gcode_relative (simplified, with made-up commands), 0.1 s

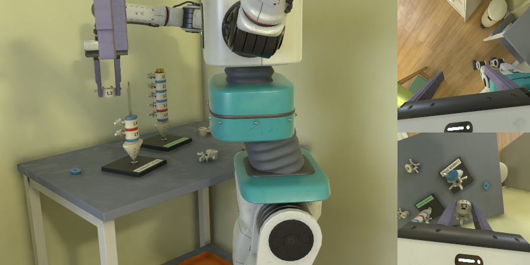R 450 -418 998, 1 -1 -100, 96 29 1, 46. L 293 370 1212, 0 0 -100, 0 -100 0, 128. Base. Camera 154 1223 1287, 1 -97 -26, -100 0 -4

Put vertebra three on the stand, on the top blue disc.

T1 G91 G1 X-13.2 Y10.6 Z19.0 A0.0 B0.0 C6.6 S36.1
